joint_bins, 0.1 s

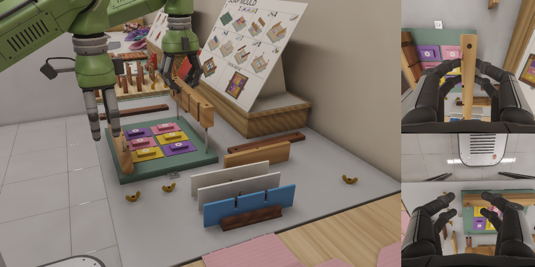R joints -14 -50 54 111 116 153 39, 287 -144 135, 0 1 -100, 0 100 1, 48, tips 19 -31 146, 18 32 146, -18 32 147, -18 -32 146. L joints -22 2 52 54 127 139 -32, 513 24 140, 0 0 -100, 100 0 0, 18, tips 18 17 146, 18 -17 146, -18 -17 146, -18 17 146. Torso joints 779. Base. Camera 256 -749 407, 33 83 -45, 93 -38 -1

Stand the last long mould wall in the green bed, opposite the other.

128 128 128 128 128 128 128 97 128 128 128 128 128 128 128 128 128 128 128 128 128 128 126 129 130 126 129 6 128 128 128 128 128 128 128 128 128 128 128 128 128 128 128 128
